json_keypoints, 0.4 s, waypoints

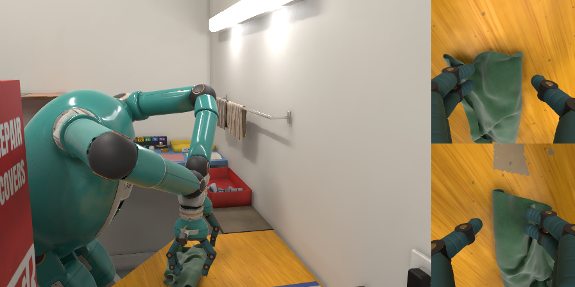R 366 -281 748, -1 0 -100, -99 15 1, 54, tips 0 -36 145, 12 35 146, -12 35 146. L 371 -97 748, 0 0 -100, 99 -15 0, 73, tips 0 46 146, 12 -44 147, -12 -44 147. Base. Camera 450 -1302 1276, -2 98 -18, 100 2 0
{"right": {"points": [366.4, -280.7, 868.3, 402.1, -286.1, 748.1, 329.3, -275.1, 748.5], "thumb": [0.0, -35.8, 145.4], "index": [11.5, 34.9, 146.3], "middle": [-11.5, 34.9, 146.3]}, "left": {"points": [371.9, -97.4, 867.9, 417.1, -104.0, 747.6, 325.5, -90.3, 748.1], "thumb": [0.0, 45.6, 145.7], "index": [11.5, -44.1, 146.7], "middle": [-11.5, -44.1, 146.8]}, "base": [0.0, 0.0, 0.000]}

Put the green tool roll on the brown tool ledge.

{"right": {"points": [358.6, -279.9, 838.0, 395.5, -284.4, 718.0, 322.2, -273.2, 718.0], "thumb": [0.0, -35.6, 145.4], "index": [11.5, 35.3, 146.4], "middle": [-11.5, 35.2, 146.4]}, "left": {"points": [371.4, -98.6, 839.1, 416.7, -104.1, 718.8, 324.8, -90.3, 719.5], "thumb": [0.0, 45.9, 145.8], "index": [11.5, -44.5, 146.7]}, "base": [-0.1, 0.1, 0.000]}
